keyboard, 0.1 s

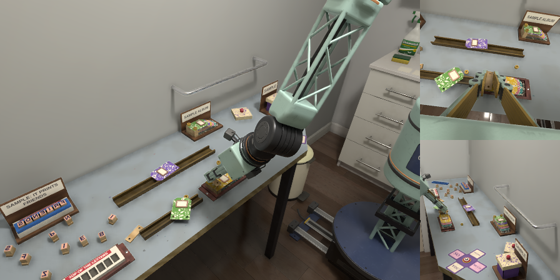R 18 649 690, -42 79 45, 73 0 68, 19. Camera 726, 1 59 81, 100 -1 0

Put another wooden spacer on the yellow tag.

> f4 x6
